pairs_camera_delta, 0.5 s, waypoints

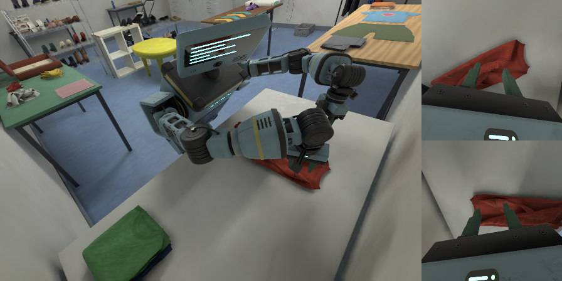R 298 86 643, 20 58 79, -91 -18 37, 49. L 429 -51 765, -10 77 63, 10 64 -76, 48. Base. Camera 669, -12 -73 -67

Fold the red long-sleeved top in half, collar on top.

R: position x=+48 y=+29 z=+32 rotation rx=+9.1 ry=+12.2 rz=+7.5 | L: position x=+32 y=+63 z=-3 rotation rx=-4.2 ry=-27.7 rz=-16.4
